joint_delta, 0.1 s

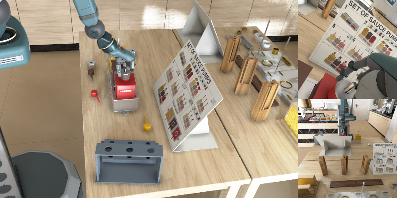R joints 25 32 131 -20 7, 492 -181 976, 4 6 -100, 86 -51 0, 14, tips -4 27 125, 33 66 125, 7 45 69. Torso joints 759. Base. Camera 24 -1144 1723, 41 65 -64, 88 -48 7

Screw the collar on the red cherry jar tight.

R500500499501500493t512505499i492496498m500500499 B500500500
